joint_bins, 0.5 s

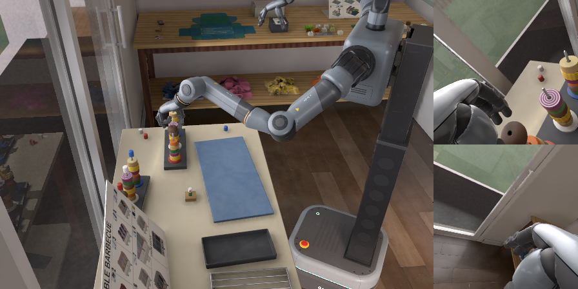R joints 50 92 -32 109 -98 71 -146, 542 -270 393, 0 0 -100, 100 0 0, 96, tips 17 -13 122, 29 106 123, 6 107 125, -18 107 121. L joints 30 47 -15 82 39 -67 21, 682 414 195, 0 0 -100, -99 -11 0, 46, tips 16 -15 124, 26 -78 125, 6 -78 124, -13 -40 64. Torso joints 735. Base. Camera -119 1554 1121, 38 -71 -60, -89 -46 -1

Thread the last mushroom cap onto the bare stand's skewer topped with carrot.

128 128 128 128 128 128 128 255 128 128 128 128 128 128 128 128 128 128 128 128 131 130 129 130 130 123 128 44 128 116 128 126 140 128 128 139 128 128 128 129 128 128 128 128
